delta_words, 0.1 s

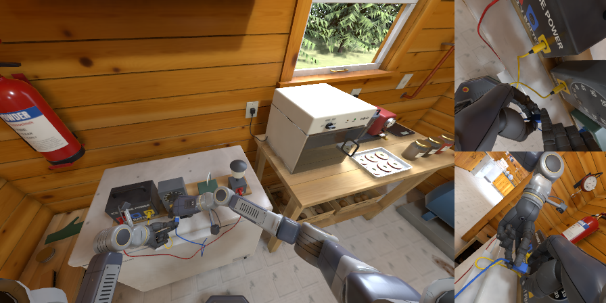R -206 632 301, -49 86 12, -86 -46 -20, 15, tips 15 26 124, 15 68 126, 7 44 73, -10 39 64, -22 40 58. L -213 646 274, 76 42 50, 48 -88 0, 4, tips 13 -35 124, 29 -52 126, 8 -57 127, -10 -43 56, -22 -42 51. Base. Head 0 42. Camera 738, 0 67 74, 100 0 0

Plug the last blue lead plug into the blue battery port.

R right 2 up 9 away 9 tipaway 0 close 1t500500500i500500500m499500501r500500502l500500500 L right 0 close 4t507466484i491516493m496520489r500500500l501500501 B500500500 E500500
